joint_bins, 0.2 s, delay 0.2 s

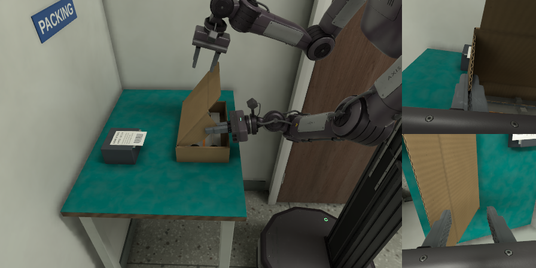R joints 19 5 -20 100 13 -103 90, 555 -145 292, 27 -5 -96, 96 13 26, 50. L joints 18 -3 -86 46 78 -23 43, 515 7 142, 98 16 -14, 16 -99 3, 2. Torso joints 930. Base. Camera 425 685 685, 13 -76 -64, -99 -16 -1

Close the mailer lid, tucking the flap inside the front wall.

115 133 126 139 131 133 131 116 128 128 128 128 128 128 128 1 128 128 128 128
